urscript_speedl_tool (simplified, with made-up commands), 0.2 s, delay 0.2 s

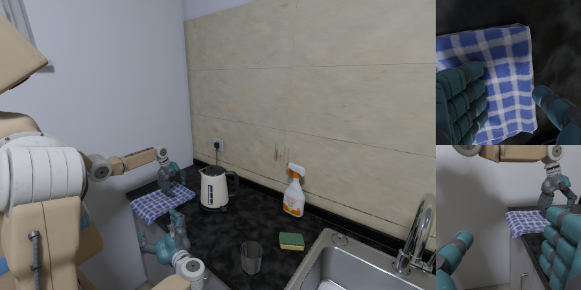R -251 591 671, -60 4 80, 80 1 60, 109, tips 0 -69 181, 43 66 184, 14 66 184, -14 66 184, -43 66 184. L -276 673 1130, 23 96 17, 77 -29 57, 72, tips 0 51 181, 43 -47 183, 14 -47 183, -14 -47 183, -43 -47 183. Camera 1515, -1 34 94, 100 3 0

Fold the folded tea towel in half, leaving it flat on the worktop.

right: speedl(in_tool([0.000, 0.000, 0.000, 0.00, 0.00, 0.00]), a=5)
right: rq_move(76)
right: set_thumb([0.000, 0.000, 0.000])
right: set_index([0.000, 0.000, 0.000])
right: set_middle([0.000, 0.000, 0.000])
right: set_ring([0.000, 0.000, 0.000])
right: set_little([0.000, 0.000, 0.000])
left: speedl(in_tool([0.012, 0.054, 0.013, -0.16, 0.00, 0.00]), a=5)
left: rq_move(139)
left: set_thumb([0.000, 0.000, 0.000])
left: set_index([0.000, 0.000, 0.000])
left: set_middle([0.000, 0.005, -0.003])
left: set_ring([0.000, 0.000, 0.000])
left: set_little([0.000, 0.000, 0.000])
